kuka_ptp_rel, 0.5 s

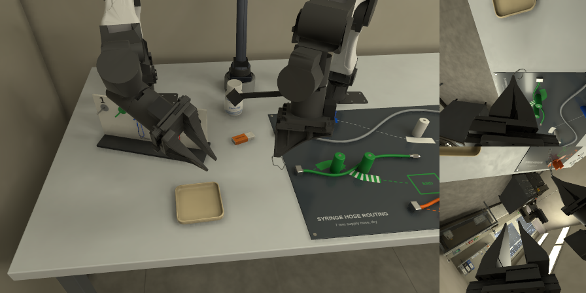R joints 10 15 98 11 47 0, 510 -101 172, 48 78 -41, -68 62 38, 22. L joints 31 33 60 77 97 106, 450 37 135, 22 0 -97, -94 26 -22, 0. Camera 902 -90 566, -74 2 -67, 2 100 1

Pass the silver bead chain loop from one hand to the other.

R: PTP_REL {A1 2.64, A2 -1.64, A3 14.66, A4 -27.55, A5 -9.91, A6 -1.45}
R: GRIP(21.5)
L: PTP_REL {A1 -2.01, A2 -1.12, A3 -7.17, A4 2.11, A5 1.06, A6 -2.76}
